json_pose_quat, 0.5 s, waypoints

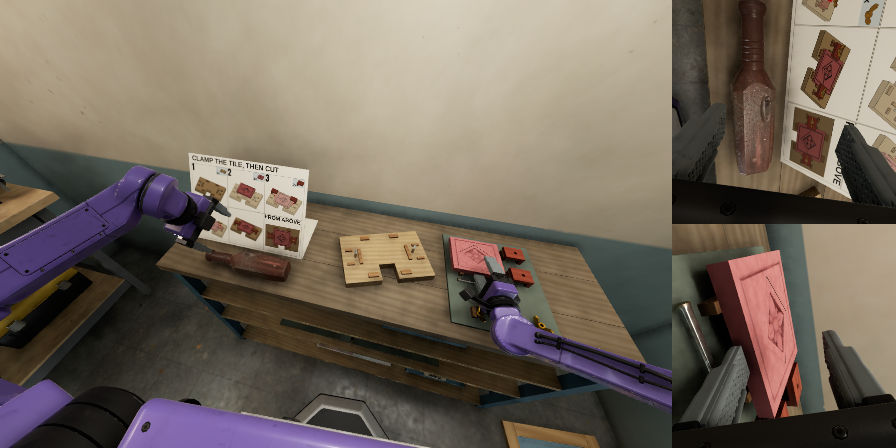R 540 -377 69, 96 -11 -24, 24 -3 97, 64. L 471 382 205, 39 1 -92, 90 -21 38, 94. Base. Camera 130 11 649, 67 10 -73, 14 -99 0
{"right": {"position": [0.540, -0.377, 0.069], "rotation": [0.458, 0.587, 0.526, 0.410], "gripper": 0.064}, "left": {"position": [0.471, 0.382, 0.205], "rotation": [0.120, 0.760, 0.619, 0.157], "gripper": 0.094}, "base": [0.000, 0.000, 0.000]}

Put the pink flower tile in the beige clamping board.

{"right": {"position": [0.569, -0.380, 0.068], "rotation": [0.458, 0.588, 0.527, 0.409]}, "left": {"position": [0.470, 0.382, 0.205]}}
